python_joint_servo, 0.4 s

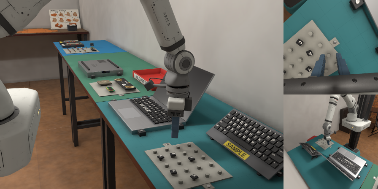R joints -10 47 106 0 27 33, 570 87 858, 0 0 -100, 39 92 0, 26. Torso joints 583. Base. Camera 275 -680 1256, 22 92 -32, 97 -23 1
arm.servo_j([-0.168, 0.826, 1.855, 0.001, 0.464, 0.572])
arm.gripper.move(0.026)
torso.move(0.583)
base.move(0.000, 0.000, 0.000)

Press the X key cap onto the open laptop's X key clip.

arm.servo_j([0.023, 0.815, 1.891, -0.016, 0.443, -0.013])
